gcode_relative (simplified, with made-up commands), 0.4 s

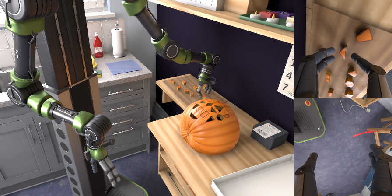R 258 -203 67, 30 -6 -95, 94 -14 31, 126, tips 0 -75 146, 12 74 147, -12 74 147. L 345 661 51, 6 16 -98, -33 -93 -18, 40, tips 0 29 146, 12 -29 147, -12 -28 147. Base. Camera 728 -598 778, -48 71 -52, 84 55 -1

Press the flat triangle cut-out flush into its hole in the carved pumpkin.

T2 G91 G1 X0.1 Y0.2 Z-11.8 A-0.1 B0.1 C0.1 S25.5
T2 M100 (thumb) 0.0 -6.2 0.0
T2 M100 (index) 0.0 6.0 0.0
T2 M100 (middle) 0.0 6.0 0.0
